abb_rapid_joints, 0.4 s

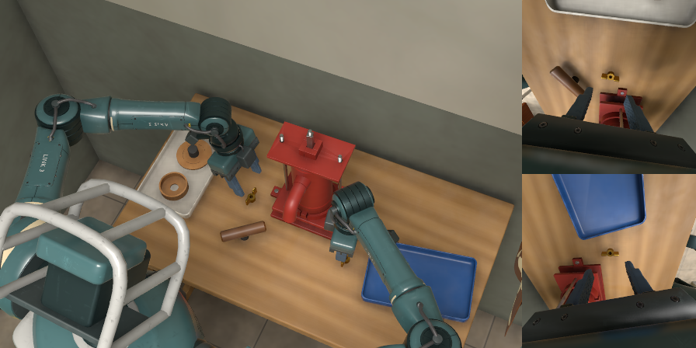R joints 78 37 -86 97 -99 82 131, 480 -133 91, 4 9 -99, -95 -31 -7, 57. L joints 82 39 -92 93 -88 72 145, 490 125 88, 0 -25 -97, 100 4 -1, 57. Torso joints 248. Base. Camera -92 -484 1532, 36 35 -86, 58 -81 -9
T_ROB_R: MoveAbsJ [78.4,37.4,-86.3,97.4,-98.8,82.0,131.3], vmax, fine, tool0;
T_ROB_R: g_MoveTo 56.9;
T_ROB_L: MoveAbsJ [81.9,38.8,-92.0,93.0,-88.3,71.7,145.5], vmax, fine, tool0;
T_ROB_L: g_MoveTo 56.9;
Set_torso [248.3];
Set_base [0.0,0.0,0.0];

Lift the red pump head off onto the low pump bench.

T_ROB_R: MoveAbsJ [88.9,40.9,-82.9,106.9,-96.7,87.1,111.9], vmax, fine, tool0;
T_ROB_L: MoveAbsJ [83.5,45.4,-81.9,90.3,-69.9,70.6,131.5], vmax, fine, tool0;
T_ROB_L: g_MoveTo 107.5;
Set_base [-0.1,0.0,0.0];
